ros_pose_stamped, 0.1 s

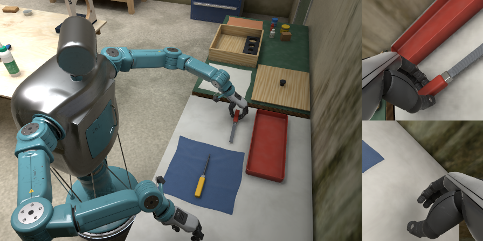R 624 -295 93, 0 0 -100, 100 0 0, 40, tips 15 20 124, 21 74 125, 4 75 125. L 675 357 17, 0 0 -100, -100 -8 0, 17, tips 15 -30 124, 22 -62 125, 5 -63 125. Base. Camera 723 -630 962, -23 66 -72, 95 32 0
right_pose: {position: {x: 0.6242, y: -0.2954, z: 0.0933}, orientation: {x: 0.707, y: 0.707, z: 0.001, w: 0.001}}
right_gripper: {position: 0.0399}
right_thumb: {thumb_x: 0.0153, thumb_y: 0.0197, thumb_z: 0.1241}
right_index: {index_x: 0.0211, index_y: 0.0744, index_z: 0.1253}
right_middle: {middle_x: 0.0042, middle_y: 0.0747, middle_z: 0.1250}
left_pose: {position: {x: 0.6750, y: 0.3568, z: 0.0169}, orientation: {x: 0.734, y: -0.679, z: 0.000, w: 0.002}}
left_gripper: {position: 0.0171}
left_thumb: {thumb_x: 0.0152, thumb_y: -0.0305, thumb_z: 0.1244}
left_index: {index_x: 0.0216, index_y: -0.0621, index_z: 0.1254}
left_middle: {middle_x: 0.0046, middle_y: -0.0630, middle_z: 0.1254}
base: {forward: 0.0000, left: 0.0000, turn_left: 0.000}

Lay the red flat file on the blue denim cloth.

right_pose: {position: {x: 0.6420, y: -0.2766, z: 0.0890}, orientation: {x: 0.707, y: 0.707, z: 0.001, w: 0.001}}
right_gripper: {position: 0.0400}
right_thumb: {thumb_x: 0.0153, thumb_y: 0.0198, thumb_z: 0.1244}
right_index: {index_x: 0.0210, index_y: 0.0745, index_z: 0.1253}
right_middle: {middle_x: 0.0042, middle_y: 0.0741, middle_z: 0.1249}
left_pose: {position: {x: 0.6748, y: 0.3503, z: 0.0462}, orientation: {x: 0.734, y: -0.679, z: 0.001, w: 0.001}}
left_gripper: {position: 0.0020}
left_thumb: {thumb_x: 0.0161, thumb_y: -0.0457, thumb_z: 0.1196}
left_index: {index_x: 0.0209, index_y: -0.0521, index_z: 0.1223}
left_middle: {middle_x: 0.0048, middle_y: -0.0569, middle_z: 0.1233}
base: {forward: -0.0001, left: -0.0001, turn_left: 0.000}
